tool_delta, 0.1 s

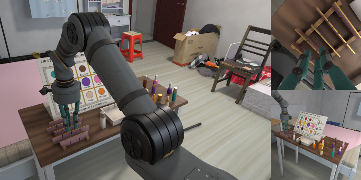R -235 550 651, 0 100 0, -60 0 80, 24. Base. Camera 1375, 3 48 87, 100 -6 0

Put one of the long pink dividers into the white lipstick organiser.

R499501507500500500500
